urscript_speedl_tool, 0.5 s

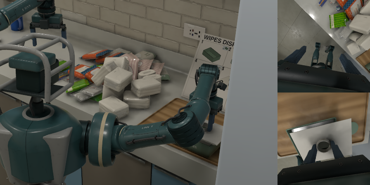R 252 844 1327, 0 100 0, 81 0 -59, 44. L -344 660 1622, 0 100 0, 99 0 -12, 110. Base. Camera 943, 1 47 88, 100 -2 0

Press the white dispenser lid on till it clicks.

speedl(in_tool([0.015, -0.038, 0.011, -0.05, -0.06, 0.00]), a=5) # right
rq_move(175) # right
speedl(in_tool([0.000, 0.000, 0.000, 0.00, 0.00, 0.00]), a=5) # left
rq_move(0) # left
set_base([0.000, 0.000, 0.000])
